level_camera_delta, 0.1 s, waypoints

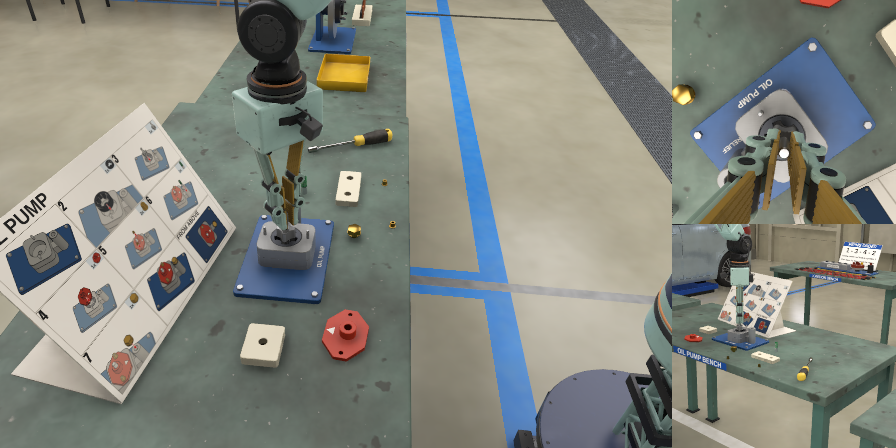R -82 578 741, 0 100 0, -78 0 -63, 11. Camera 691, 1 63 78, 100 -2 0

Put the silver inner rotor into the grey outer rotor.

R500511500500500500489
